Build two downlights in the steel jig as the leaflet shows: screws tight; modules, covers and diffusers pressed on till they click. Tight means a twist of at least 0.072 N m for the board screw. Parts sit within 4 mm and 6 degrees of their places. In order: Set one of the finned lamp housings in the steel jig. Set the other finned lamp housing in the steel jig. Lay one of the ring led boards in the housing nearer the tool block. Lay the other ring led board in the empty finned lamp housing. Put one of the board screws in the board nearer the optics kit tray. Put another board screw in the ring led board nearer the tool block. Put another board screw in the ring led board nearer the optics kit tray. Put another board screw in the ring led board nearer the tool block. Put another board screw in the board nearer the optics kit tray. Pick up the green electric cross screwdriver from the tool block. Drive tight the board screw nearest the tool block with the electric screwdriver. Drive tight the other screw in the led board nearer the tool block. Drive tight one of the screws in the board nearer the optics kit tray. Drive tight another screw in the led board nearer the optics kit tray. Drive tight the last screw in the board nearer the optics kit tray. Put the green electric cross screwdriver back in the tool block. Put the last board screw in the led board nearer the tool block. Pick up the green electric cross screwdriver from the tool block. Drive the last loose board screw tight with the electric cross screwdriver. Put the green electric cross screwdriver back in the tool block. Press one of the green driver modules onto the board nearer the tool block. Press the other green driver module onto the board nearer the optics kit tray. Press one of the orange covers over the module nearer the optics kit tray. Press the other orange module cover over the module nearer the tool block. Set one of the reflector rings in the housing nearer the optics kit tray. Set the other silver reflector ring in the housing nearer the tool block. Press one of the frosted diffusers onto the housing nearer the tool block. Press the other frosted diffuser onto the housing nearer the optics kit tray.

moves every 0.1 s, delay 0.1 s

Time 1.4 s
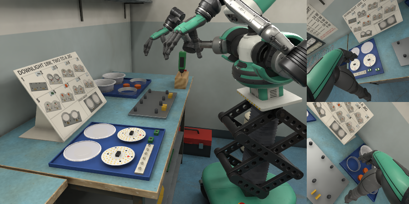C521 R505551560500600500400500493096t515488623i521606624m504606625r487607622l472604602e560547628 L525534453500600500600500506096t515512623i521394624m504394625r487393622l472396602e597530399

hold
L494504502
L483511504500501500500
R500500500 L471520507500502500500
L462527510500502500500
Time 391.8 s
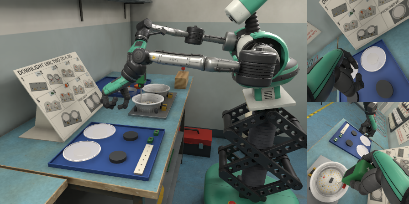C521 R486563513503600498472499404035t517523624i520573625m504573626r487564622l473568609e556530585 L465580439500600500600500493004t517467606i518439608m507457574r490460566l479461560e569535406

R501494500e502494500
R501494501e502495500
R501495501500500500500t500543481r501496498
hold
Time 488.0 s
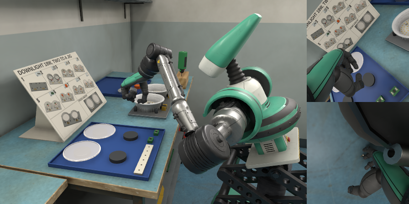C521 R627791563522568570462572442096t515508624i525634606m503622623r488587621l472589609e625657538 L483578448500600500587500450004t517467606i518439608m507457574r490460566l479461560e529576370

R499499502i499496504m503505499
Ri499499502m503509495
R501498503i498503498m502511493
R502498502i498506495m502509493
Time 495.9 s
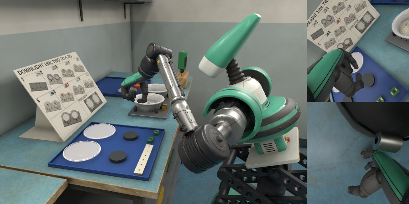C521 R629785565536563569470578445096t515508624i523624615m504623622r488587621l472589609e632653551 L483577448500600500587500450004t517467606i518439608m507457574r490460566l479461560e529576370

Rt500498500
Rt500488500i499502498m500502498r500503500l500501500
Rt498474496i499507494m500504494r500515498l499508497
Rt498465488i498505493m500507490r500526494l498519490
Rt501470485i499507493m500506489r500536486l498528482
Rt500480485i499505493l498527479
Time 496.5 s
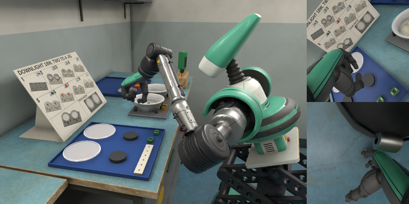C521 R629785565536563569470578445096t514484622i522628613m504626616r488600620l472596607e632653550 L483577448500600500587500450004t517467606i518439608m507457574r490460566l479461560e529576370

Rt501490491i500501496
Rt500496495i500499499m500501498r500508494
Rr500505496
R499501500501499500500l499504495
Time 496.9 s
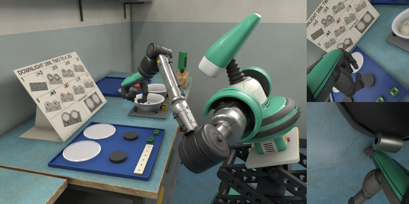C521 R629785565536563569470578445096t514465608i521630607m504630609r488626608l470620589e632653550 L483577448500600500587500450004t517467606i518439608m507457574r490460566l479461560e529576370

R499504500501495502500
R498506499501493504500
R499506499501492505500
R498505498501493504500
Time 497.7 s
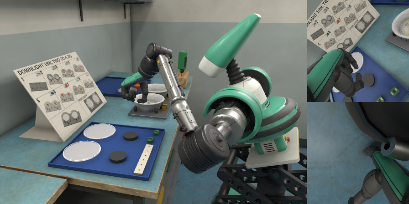C521 R628788565524563574472577443096t515464606i521629607m504631608r488631604l470624585e630655546 L483577448500600500587500450004t517467606i518439608m507457574r490460566l479461560e529576370

R501503499
R500504499
R499504500
R500502500
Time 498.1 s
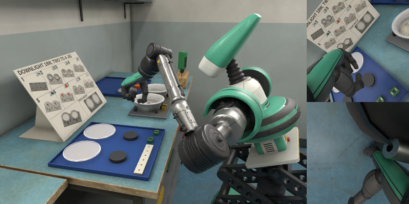C521 R628789565524563574472577443096t515464606i521629607m504631608r488631604l470624585e628656543 L483577448500600500587500450004t517467606i518439608m507457574r490460566l479461560e529576370

hold
hold
hold
hold
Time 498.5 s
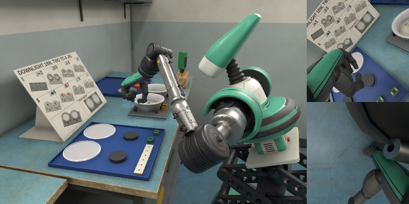C521 R628790565524563574472577443096t515464606i521629607m504630608r488631604l470624585e626656541 L483577448500600500587500450004t517467606i518439608m507457574r490460566l479461560e529576370

hold
hold
hold
R500500500
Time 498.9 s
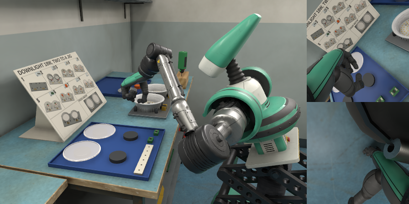C521 R628790565524563574472577443096t515464606i521629607m504630608r488631604l470624585e626656541 L483577448500600500587500450004t517467606i518439608m507457574r490460566l479461560e529576370

R500501500
hold
R500501500
hold
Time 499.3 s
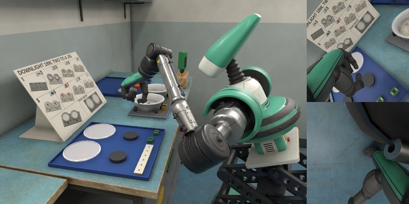C521 R628790565524563574471577443096t515464606i521629607m504630608r488631604l470624585e624657540 L483577448500600500587500450004t517467606i518439608m507457574r490460566l479461560e529576370

hold
hold
hold
hold
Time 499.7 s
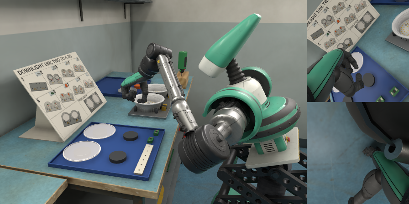C521 R628790565524563574471577443096t515464606i522629607m503630608r488631604l470624585e623657538 L483577448500600500587500450004t517467606i518439608m507457574r490460566l479461560e529576370

hold
R499500500i499501500m502501500
hold
hold
Ri498500499
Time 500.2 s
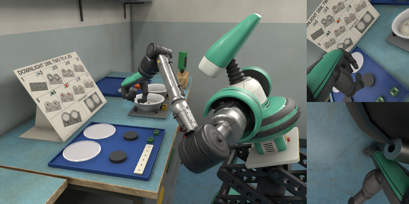C521 R628790565524563574472577443096t515464606i522630607m504630608r488631604l470624585e622657538 L483577448500600500587500450004t517467606i518439608m507457574r490460566l479461560e529576370

hold
hold
hold
Re503499504
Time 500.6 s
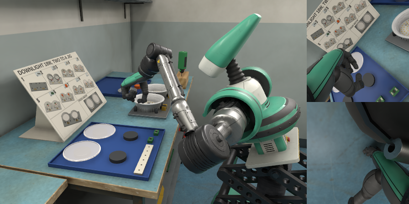C521 R627790565524563574472577443096t515464606i522630607m504630608r488631604l470624585e622657538 L483577448500600500587500450004t517467606i518439608m507457574r490460566l479461560e529576370

R500499500
R501498500i498500500
R501497500m502501499
hold
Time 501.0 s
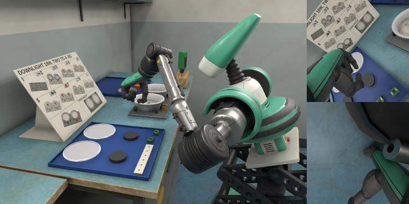C521 R628790564524563574472577443096t515464606i521630606m504630608r488631604l470624585e625657541 L483577448500600500587500450004t517467606i518439608m507457574r490460566l479461560e529576370

R499498501i498499501
R500498501
R500498500
hold
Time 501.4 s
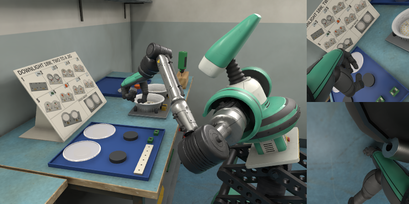C521 R628789565524563574472577443096t515464606i521630607m504631608r488631604l469624585e627656544 L483577448500600500587500450004t517467606i518439608m507457574r490460566l479461560e529576370

Ri498499501
hold
Rm501500500
Ri498498500
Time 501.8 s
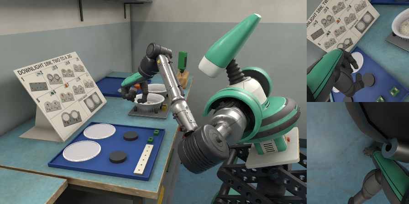C521 R628789565524563574472577443096t515464606i521630607m504631608r488631604l469624585e628656544 L483577448500600500587500450004t517467606i518439608m507457574r490460566l479461560e529576370

hold
R500498501
R500495502i498500500
R501491504
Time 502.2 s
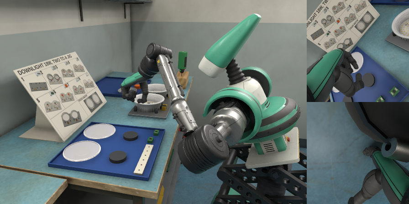C521 R628788565524563574472578443096t515464606i521628607m504630608r488631604l469624585e628656545 L483577448500600500587500450004t517467606i518439608m507457574r490460566l479461560e529576370

R502487506
R503481509m501500501e525486526
R503474511i498501500
R503468514i500501500
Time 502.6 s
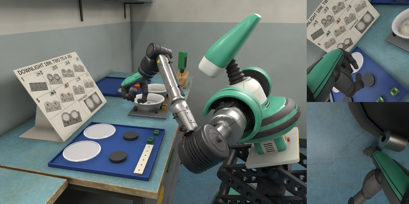C521 R628782568524563574472577443096t515464606i520629607m505631608r488631604l469624585e636651554 L483577448500600500587500450004t517467606i518439608m507457574r490460566l479461560e529576370

R504464515m499500500
R505462515i502500500
R505464515
R503472512
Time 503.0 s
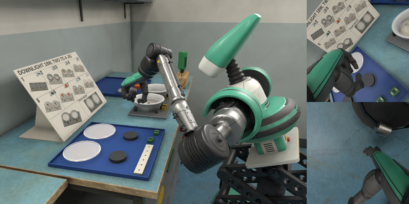C521 R630769573524563574472577443096t515464606i520630607m504631609r488631604l469624585e647640568 L483577448500600500587500450004t517467606i518439608m507457574r490460566l479461560e529576370

R501486506
hold
hold
hold
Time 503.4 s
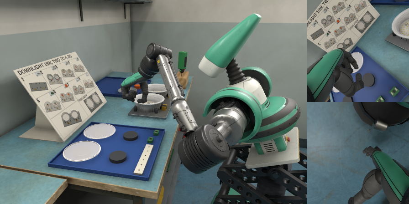C521 R631761576524563574472577443096t515464606i521630607m504631609r488631604l469624585e650634574 L483577448500600500587500450004t517467606i518439608m507457574r490460566l479461560e529576370

hold
Ri502494507m500494508r498494507l496494507
Rm500490508r499489509l499489511
Ri501483509m499485507r498482509l500491510
Ri501481509m499484507r498481508l501487511
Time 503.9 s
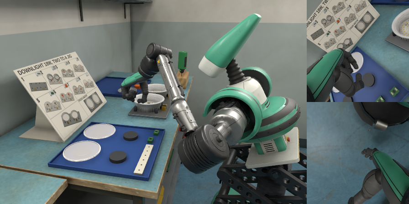C521 R631761576524563574472577443096t515464606i523625613m504624615r486623611l467617593e650634573 L483577448500600500587500450004t517467606i518439608m507457574r490460566l479461560e529576370

Ri503482508m498483505r495481506l497484510
Ri504480505m500481503r497480504l494483510
Ri503480504m501480502r499480503l496482508
Ri501480503m502481500r501481501l498481506
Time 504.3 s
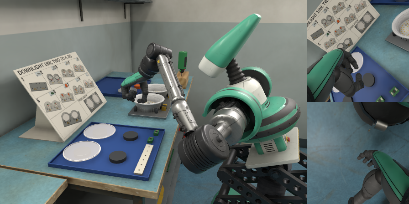C521 R631761576524563574472577443096t515464606i526600622m503601621r482598618l464599605e650634573 L483577448500600500587500450004t517467606i518439608m507457574r490460566l479461560e529576370

Ri499480500m501481498r502481499l501482505
Ri498481499m501482497r502481498l504483503
Ri497481497m500482495r503482496l506484501
Ri497482495m500483494r503483495l507484500
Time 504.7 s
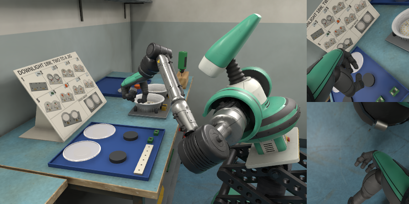C521 R631761576524563574472577443096t515464606i525578623m504581619r484577618l464579611e650634573 L483577448500600500587500450004t517467606i518439608m507457574r490460566l479461560e529576370

Rt501507508i498502503m500509505r501508504l503509499
Rt499516514i499547499m500541506r501547502l501538489
Rt500509509i499555495m500550501r501553499l501543487
Rt497498498i498543488m500541490r502540490l501538480
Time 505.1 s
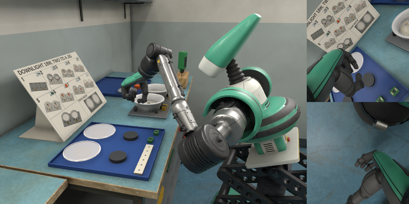C521 R631761576524563574472577443096t515473616i523592626m504594624r486594622l469592607e650634573 L483577448500600500587500450004t517467606i518439608m507457574r490460566l479461560e529576370

Rt500489489i498525484m500523487r501523487l500522482
Rt500490490l499514486
Ri500509493m500508494r500509494l499508491
Rr500506496
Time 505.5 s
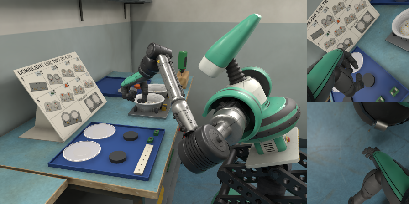C521 R631761576524563574472577443096t514465608i521628609m504626611r488626608l470622588e650634573 L483577448500600500587500450004t517467606i518439608m507457574r490460566l479461560e529576370

Rt501499499l500502497
Rr500502498 B499500501
B492500511
B481498528
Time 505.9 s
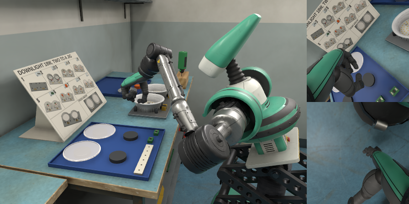C521 R631761575524563574472577443096t515464606i521629607m504630608r488631605l470623586e650634573 L483578448500600500587500451004t517467606i518439608m507457574r490460566l479461560e529576370

B470497542
L504497498 B467497546
B473498538
B486499522
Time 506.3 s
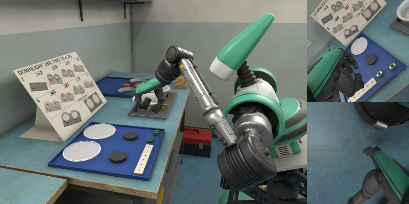C521 R629761571515563576478577441096t515463606i521629607m504630608r488631604l470623586e648634571 L497577426500600500592500461004t517467606i518439608m507457574r490460566l479461560e549576356

hold
hold
hold
hold
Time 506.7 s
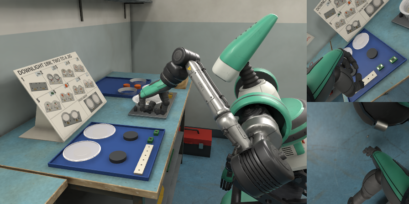C521 R628762570514563576480577440096t515463606i521629607m504630608r488631604l470623586e647635570 L499578423500600500593500463004t517467606i518439608m507457574r490460566l479461560e556576351

hold
hold
hold
hold
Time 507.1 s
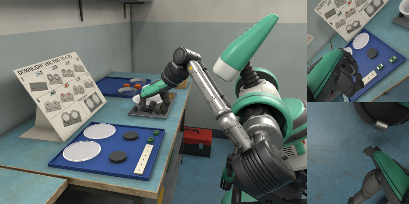C521 R628761570514563577480577440096t515463606i521629607m504630608r488631604l470623586e647634570 L499578423500600500593500463004t517467606i518439608m507457574r490460566l479461560e556576351

R497510495500499500500
R493521490500498500500
R489530484499497500500
R488533483499496501500
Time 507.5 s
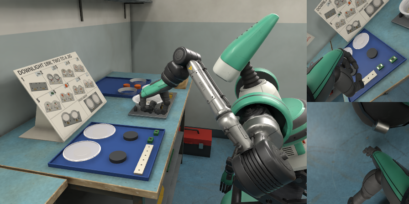C521 R626766568513563577481577440096t515463606i521629607m504630608r488631604l470623586e646638567 L499577423500600500593500463004t517467606i518439608m507457574r490460566l479461560e556576351

R488535481499496501500
R489533482499497500500
R490527485499497500500
R493520489
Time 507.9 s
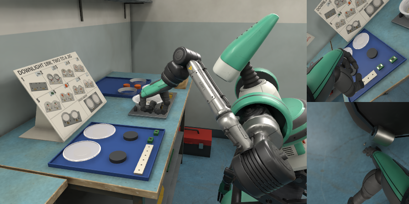C521 R621780561508564577484577438096t515463606i521629607m504630608r488631604l470623586e637650552 L499577423500600500593500463004t517467606i518439608m507457574r490460566l479461560e556576351

R495514493499499501500
R497510495499499501500
R499505497
hold
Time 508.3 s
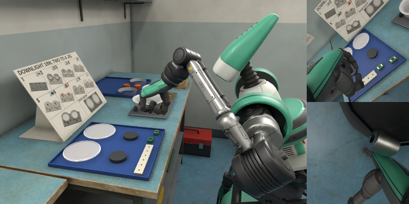C521 R619787557506564576485576437096t515463606i521629607m504630608r488631604l470623586e630655542 L499577423500600500593500463004t517467606i518439608m507457574r490460566l479461560e556576351

hold
hold
R506501499500503500500
R512502497500507500500
R514502496500509501500
